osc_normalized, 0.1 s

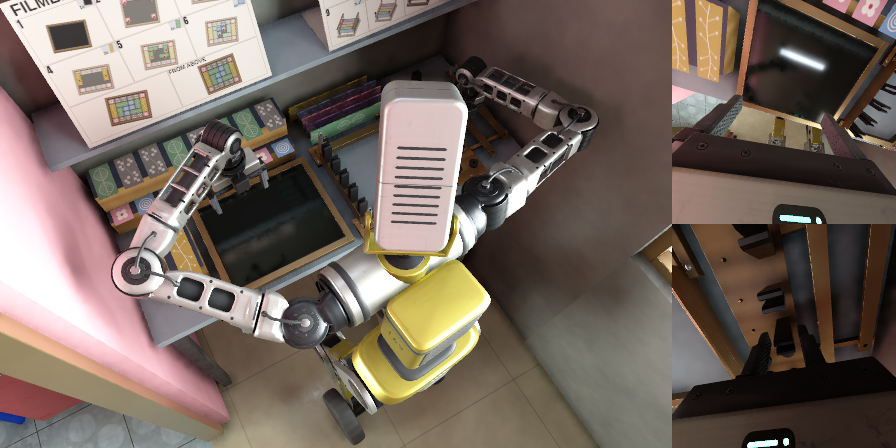R 364 -478 881, 0 0 -100, -11 -99 0, 38. L 403 167 1053, 0 0 -100, 0 -100 0, 110. Base. Camera -214 311 2049, 39 -25 -89, -56 -83 -1

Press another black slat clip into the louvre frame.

[0.000, 0.000, 0.000, 0.000, 0.000, 0.000, 0.99, 0.000, 0.000, 0.000, 0.000, 0.000, 0.000, -1.00, 0.000, 0.000, 0.000]
